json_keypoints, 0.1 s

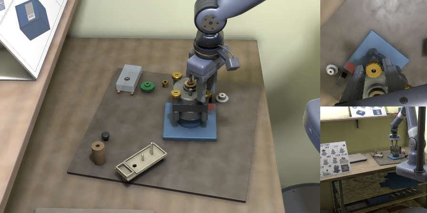R 422 -144 149, 0 0 -100, 83 55 0, 32. Camera 823 742 942, -23 -72 -65, -95 32 -2
{"arm": {"points": [422.3, -143.1, 268.8, 400.7, -158.0, 148.8, 443.7, -129.4, 148.7]}}

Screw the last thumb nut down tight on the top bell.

{"arm": {"points": [422.2, -143.9, 268.4, 410.0, -167.2, 148.5, 434.5, -121.8, 148.3]}}
